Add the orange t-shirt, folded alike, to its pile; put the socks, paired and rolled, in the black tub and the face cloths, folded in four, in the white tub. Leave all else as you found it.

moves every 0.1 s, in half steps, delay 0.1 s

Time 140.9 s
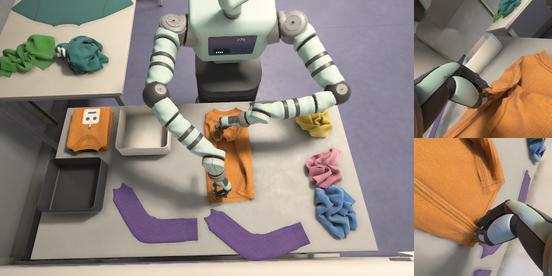C564 R504753312454584470587536466000t513536603i518547605m503546604e455676378 L512747381468595499595532500000t513466603i517453605m503456604e618699394

L511508503499502503500
R499498503498500501500
hold
hold
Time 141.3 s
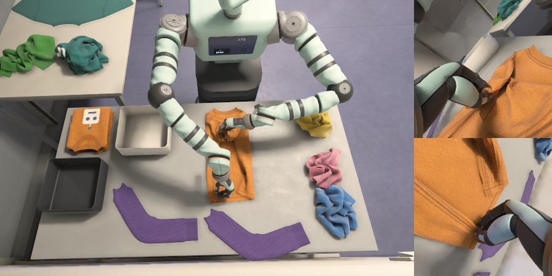C564 R505754312450581469585539465000t513536603i518547605m503546604e459677378 L515750381466594499594534498000t513466603i517453605m503456604e621702396

hold
hold
R497496502
hold
hold
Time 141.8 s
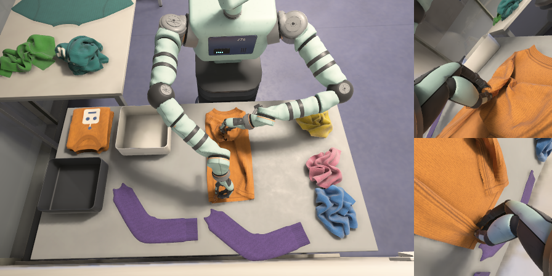C564 R505754312450581469585539465000t513536603i518547605m503546604e458677378 L515750381466594499594534498000t513466603i517453605m503456604e621702396

hold
R505498501 L506500506
R513500502 L509502508
R514500504 L511502507
R513498502 L511502507
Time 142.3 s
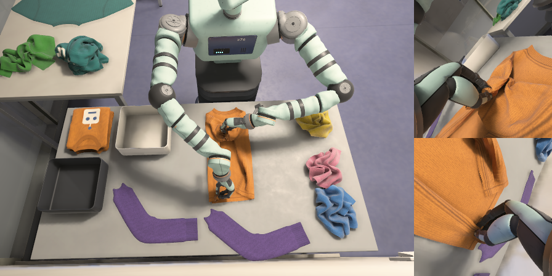C564 R507754312450581469585539465000t513536603i518547605m503546604e460678378 L517750382466594499594534498000t513466603i517453605m503456604e623702397

R510498501 L509500508
R508498502 L508500507
R508498502 L506500506
R506498503 L505498504
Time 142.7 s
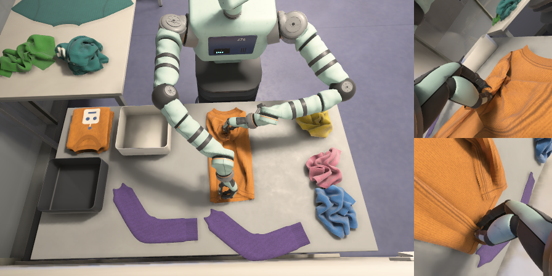C564 R509755312450581469585539465000t513536603i518547605m503546604e463678378 L519751382466594499594534498000t513466603i517453605m503456604e624702399

hold
R499496503
R499496503
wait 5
L497498502
hold
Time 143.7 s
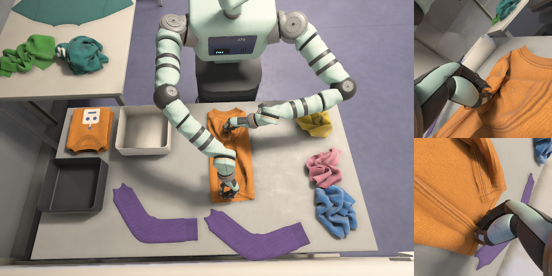C564 R510755312450581469585539465000t513536603i518547605m503546604e463679378 L519751383466594499594534498000t513466603i517453605m503456604e625702399

hold
L499496503
R499496503t501510496i499491497 Lt501489496i500511496
R502496503t500504499i499495498m500499500 L502496503t501495499i500506498m500499500
R504496502t500494501i499503500m500504501 Lt500504501i500498499m500494501
R504494502t499491501i500505500m500506501 L502496503t500508501i500495500m500492501
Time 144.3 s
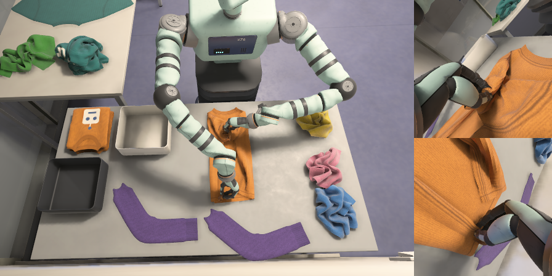C564 R511755312450581469585539465000t513535603i518547605m503547604e463679378 L520751383466594499594534498000t513466603i518453606m503455604e625702399

R502494503t500489502i500507501m500507501 L504496502t500508501i500494500m500492501
R504494502t500491501i500507500m500506500 L504496502t500510501i500492501m500493501
R506490503i500505500m500504500 L504492502t500505500i500495500
R510486506t500496500i500503500m500503500 L508488502t500504500i500496500m500497500
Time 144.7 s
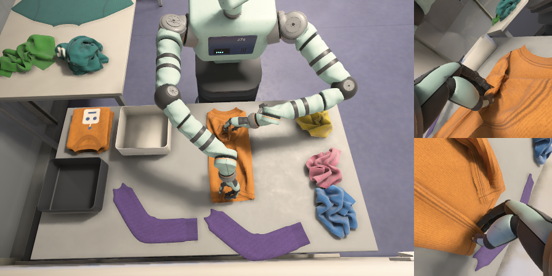C564 R512754312450581469585539465016t513525604i518554605m503554605e464678378 L521751382466594499594534498016t513475604i518446606m503446605e626701400

R514480508t500497500i500503500m500503500 L514484504t500503500i500497500m500497500
R517472509 L518480503
R516468512t500497500i500503500m500503500 L520474502t500503500i500497500m500497500
R513466511t500498500e510480501 L521472500i500498500
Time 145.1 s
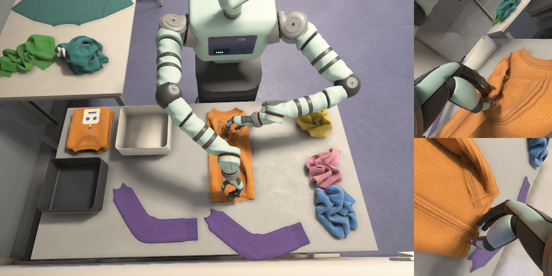C564 R514750313450581469585539465022t513522604i518557605m503557605e465676378 L524748383466594499594534498022t513478604i518443605m503443605e628699401

R506466510501502497500t500498500i500502500m500502500 L519472501501496497500t500502500i500498500m500498500
R501466513504508495500 L517472502505486493500
R496468514507514492500t500498500i500501500m500501500 L514472501506480490500t500502500i500499500m500499500
R496468516507516492500m500501500 L513474499506480487500i500499500m500499500
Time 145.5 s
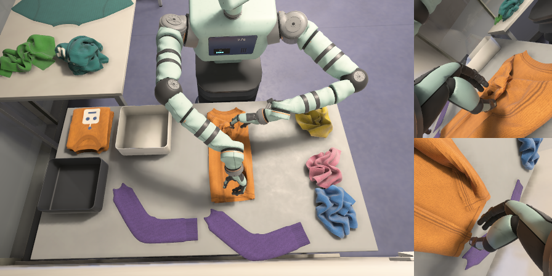C564 R517743315451583473585538463027t513520604i518559605m503559605e465670378 L529742382469595499595531506027t513480604i518441606m503441605e633691403

R493468520507516492500t500498500i500502500m500502500 L513474499506480487500t500502500i500498500m500498500
R492468523507516492500 L513472499506480487500i500499500m500499500
R491468524507516492500t500498500 L513470499506480487500t500502500i500498500m500498500
R490468527507516492500 L515470498507478489500i500499500m500499500
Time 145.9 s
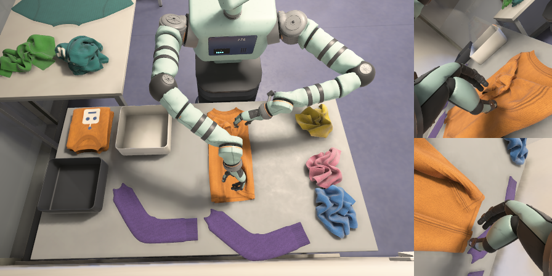C564 R516737320454587483582534454030t512518604i518561605m503561605e461664379 L533736381478598500595521522030t513482604i518439606m503439605e634683403

R489468529506514490500i500501500m500501500 L515470498507478489500i500499500m500499500
R487468533506514490500 L515470498506480487500t500501500i500499500m500499500
R484466537507516492500t500498500i500502500m500502500 L512470498506480487500t500502500
R481468539507516492500e476468511 L512470498506478487500i500499500m500499500
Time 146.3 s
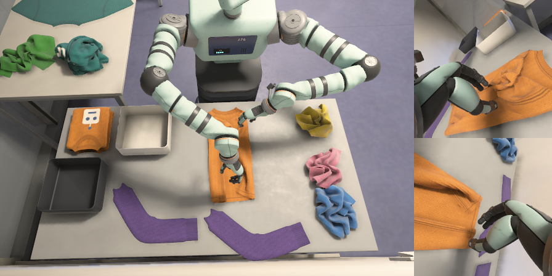C564 R514730326459591491579530446032t512517604i518562605m503562605e454658381 L537730380487599502592511538033t512483604i518438606m503438605e635676404

R482468540507514492500i500502500m500502500 L514470497506480487500i500498500m500498500
R481466543507516492500 L514468497506480487500
R477468545508516491500t500499500 L514468497507478489500t500501500
R474466547508514491500i500501500 L513468495507480489500
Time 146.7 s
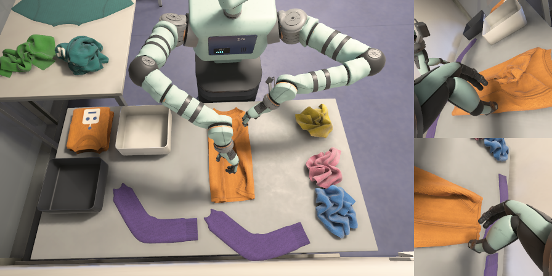C564 R510724335465594500574528439036t512515604i518564605m503564605e446650385 L541724379496600506585500552036t512485604i518436606m503436605e634669404

R472466551508514493500t500498500i500501500m500501500 L513468495506480487500t500502500i500499500m500499500
R470464552508516493500 L515466494506478487500
R469464555507516492500t501498500i500502500m500502500 L515464494506480487500t500502500i500498500m500498500
R467466558507516492500 L512464493506480487500
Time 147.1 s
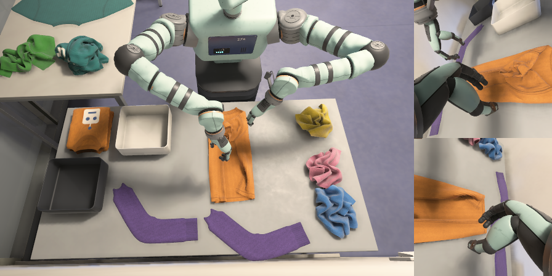C564 R504717346472595509568527432038t512514604i518565605m503565605e437643392 L544717378503599511575490565038t512486604i518435606m503435605e632661404

R462466559507516492500t500498500m500502500 L512464493506480487500t500502500i500498500m500498500
R460464560507514492500e451476544 L514464492506480487500
R458464563509514492500t500498500i500501500 L514464492506478487500
R454464565509516492500 L514464492506478487500t501501500i500499500m500499500
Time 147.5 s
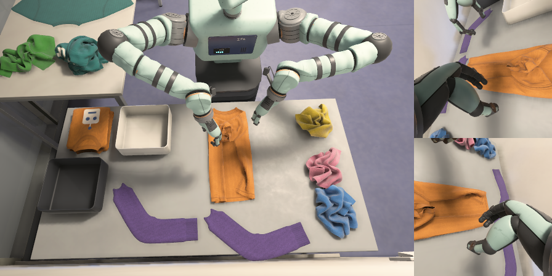C564 R497711358479597515563525426042t513512604i518566605m503567605e428639399 L547711376510598517565481574042t512488604i518433606m503433606e630656404

R462470554506512494500i500501500 L509468495506484490500
R482484529503506498500 L504482500
L503494501499498498500
R502498499
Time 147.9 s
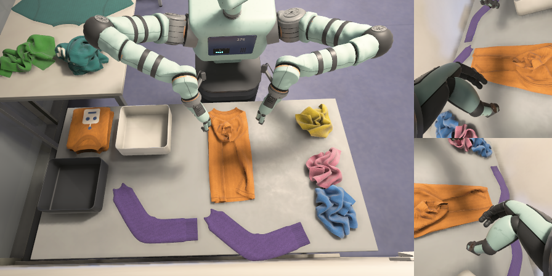C564 R490705369485597520557525422043t513511604i518567605m503567605e419637408 L549705375514597522554474580043t513488604i518433606m503432605e628650405

hold
hold
hold
B493499500
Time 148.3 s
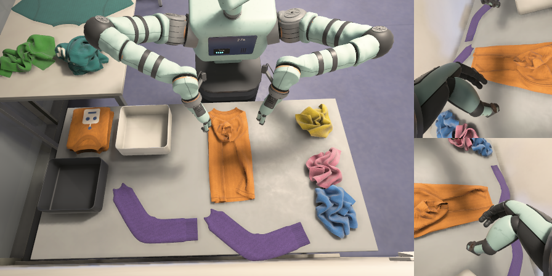C564 R490705368484597521557526422043t513511604i518567605m503567605e419637408 L550705375514597521554474580043t513488604i518433606m503432605e628650405

B479497499
B464495499
B453493499
B447492499
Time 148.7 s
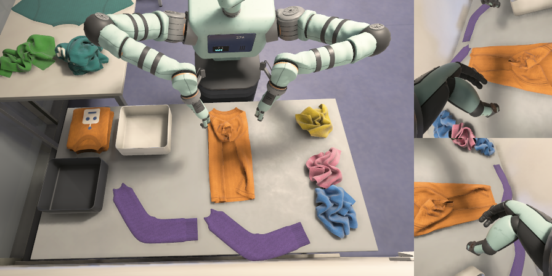C564 R488706379484596521557527422043t513511604i518567605m503567605e416636423 L548706385514597522554474580043t513488604i518433606m503432605e625650419

B448492499
B456493499
B468495499
B483498499
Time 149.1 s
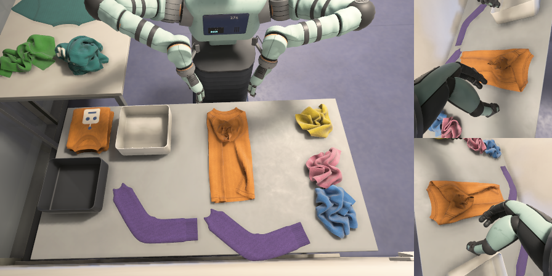C564 R484705402485597520557526422043t513511604i518567605m503567605e413637442 L543704408515597521554475580043t513488604i518433606m503432605e621650437

hold
hold
hold
hold
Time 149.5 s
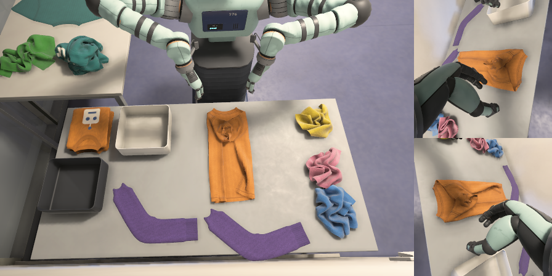C564 R484706402485596522556527422043t513511604i518567605m503567605e412637443 L543706408514597522554474580043t513488604i518433606m503432605e621651438

hold
hold
hold
hold
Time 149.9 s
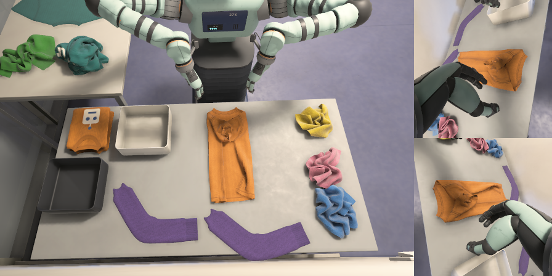C564 R483705403485597521556526422043t513511604i518567605m503567605e412637443 L543705409515597521554474580043t513488604i518433606m503432605e621650438

R508514502496502498500 L497514499497496502500
R515528505494506497500 L494528501493494504500m500501500
R516532507493508495500 L492534502493494504500
R516534507493508495500t500501500 L491534501493492504500i500501500
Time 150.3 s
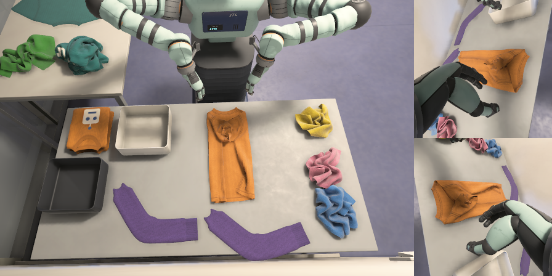C564 R485709403486597519555523420043t513511604i518567605m503567605e413637442 L542709409513597519553477582043t513489604i518433606m503432605e621652438

R516534504493506495500 L490534499491492505500
R516534504493506495500 L492534498491492505500t500499500
R516534504491508496500i500499500 L493534500492492502500
R516534504493508495500t500501500i499500500 L493534500492492502500
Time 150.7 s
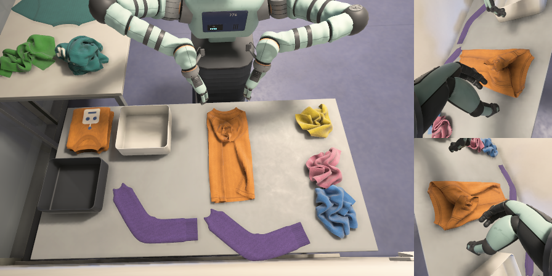C564 R489718404491599514551516415043t513512604i518567605m503567605e416640437 L540718408508599514548484586042t513488604i518433606m503433606e620657434

R516534507493506495500i500499500m500499500 L493534500491492505500
R516534507493506495500m501500500 L491534501491494505500i500501500m500501500
R516534504493508495500m500499500 L491534501493494504500
R516534504491508496500 L493534500493492504500
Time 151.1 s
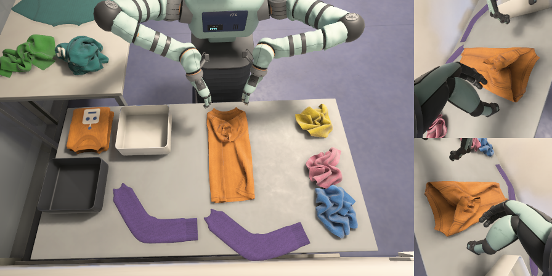C564 R493726404495600509547510412042t513512604i518566605m503567605e420645431 L538726407505600508543491590041t513488604i518434606m503434606e619663431

R515534505491506496500m500499500 L493534500493492504500
R515534505493506495500 L491534501491492505500i500501500m500501500
R516534504493508495500t500505500i500497500m500499500e524530473 L491534501490492503500t500499500
R516530504493506495500t500501500i500499500 L493532500493492504500
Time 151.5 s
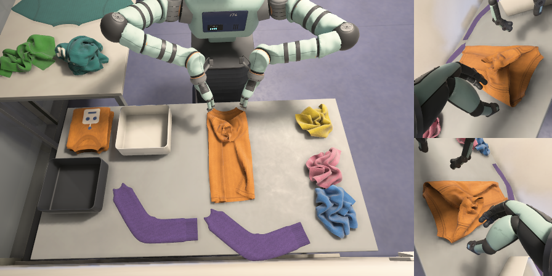C564 R496733405498600503543504410041t513512604i518566605m503566605e423650427 L537733406502600504538496592041t513488604i518434606m503434605e617668429

R510518506 L496518500
L497504502498500501500
hold
R499496503500502500500
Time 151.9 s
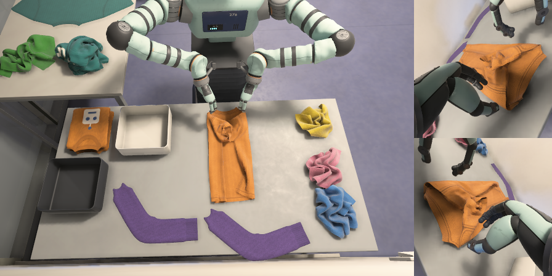C564 R499738405500600500540500408039t513514604i518565605m503565605e426654424 L535738406500600500535500593039t513487604i518435606m503435605e616673427

hold
L501498502
R500500500 L501502502
R499520503497500499500 L499520505498500501500
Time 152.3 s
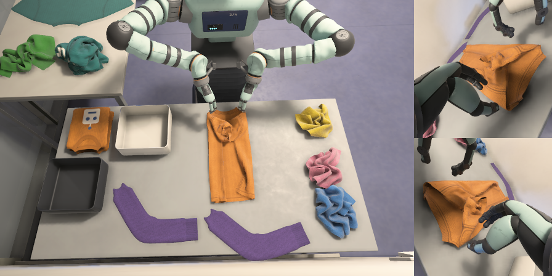C564 R499738405500600500539500408039t513514604i518565605m503565605e426655424 L536738406500600500536500593039t513487604i518435606m503435605e616673428

R500540504495500499500 L498538508496500500500
R500544504495500499500 L499544505494500501500
R500542504495500499500 L499542505495500503500
R502538503494500497500 L500538507495500503500
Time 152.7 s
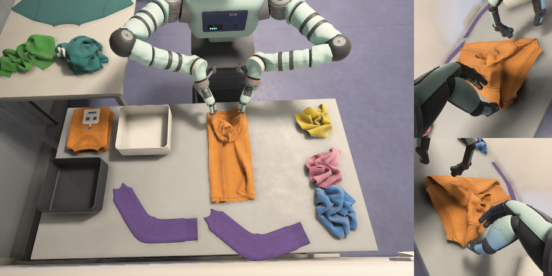C564 R499747405501600497539497408039t513514604i518565605m503565605e427664421 L535747407499600497536503593039t513487604i518435606m503435605e616682427

R500532504494500497500 L501532506494500501500e497530499
R500526504495500499500e503530494 L499528505494500501500e497526499
R500524504495500499500e504524495 L498522504495500503500e498526501
R499518503 L501518502e499520503
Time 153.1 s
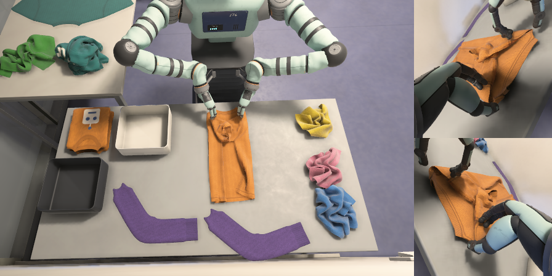C564 R499753406503600493539493408039t513514604i518565605m503565605e427670419 L535753407498600493536507593039t513487604i518435606m503435605e615687427

R498514501 L501516502e498514501
R500512500 L499512503
R501508502 L499508503
Li500499500
